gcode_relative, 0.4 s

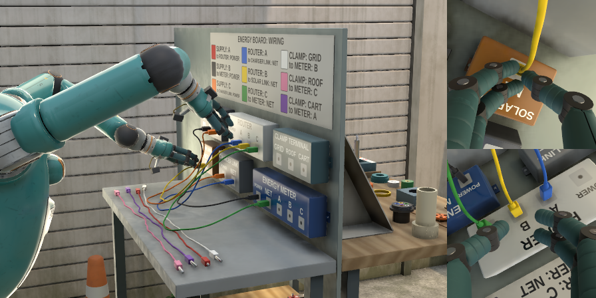R 610 -1 241, 70 19 -69, 16 89 42, 27, tips 0 -22 146, 12 22 147, -12 21 146. L 629 359 76, 90 0 -44, -18 92 -35, 0, tips 0 8 146, 12 -10 148, -12 -5 147. Base. Camera 27 -1535 510, 34 92 -19, 94 -35 -1

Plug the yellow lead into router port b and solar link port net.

T1 G91 G1 X0.0 Y0.0 Z0.0 A0.0 B0.0 C0.0 S26.7
T2 M100 (thumb) 0.0 -13.8 -7.3
T2 M100 (index) 0.0 14.4 -6.4
T2 M100 (middle) 0.0 11.6 -4.9
